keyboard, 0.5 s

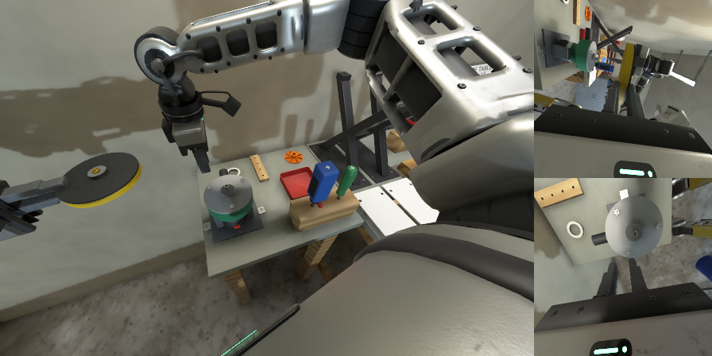R -144 281 300, 0 100 1, 31 1 -95, 21. L -352 241 193, 90 0 43, 0 -100 0, 13. Base. Head -30 48. Camera 501, 0 74 67, 100 0 0

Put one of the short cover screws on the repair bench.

R> f62 s7 e5 L> x13
